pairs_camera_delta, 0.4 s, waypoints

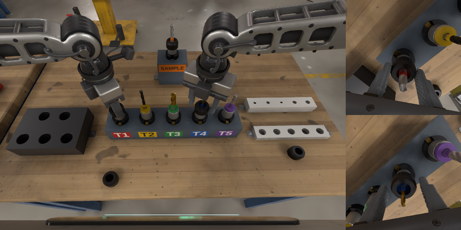R 83 -29 478, 0 54 84, 89 39 -25, 53. L -163 -23 479, 0 55 84, 58 69 -45, 41. Base. Head 0 57. Camera 517, 0 -54 -84

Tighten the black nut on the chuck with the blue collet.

R: position x=+0 y=+0 z=+0 grip=-40 | L: position x=+0 y=-1 z=+1 rotation rx=+0.0 ry=+0.6 rz=+1.0 grip=+11 | base forward=+0 left=+0 turn_left=+0.0 | head pan=+0.0 tilt=-0.1
